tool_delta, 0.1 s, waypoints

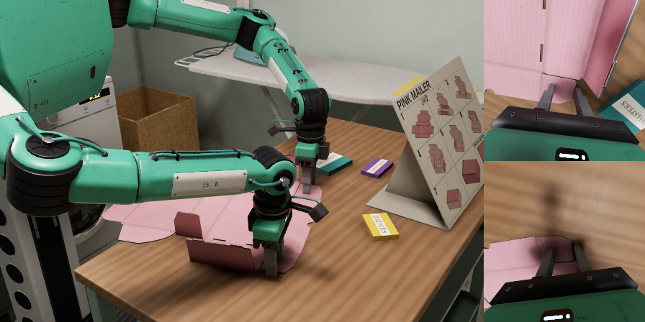R 37 619 806, 2 100 6, -32 6 -95, 39. L 138 619 1110, -2 100 -6, 32 6 94, 40. Base. Camera 633, -2 44 90, 100 5 0

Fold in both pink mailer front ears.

R499493502501500500501 L500496502500500500500 B500499500
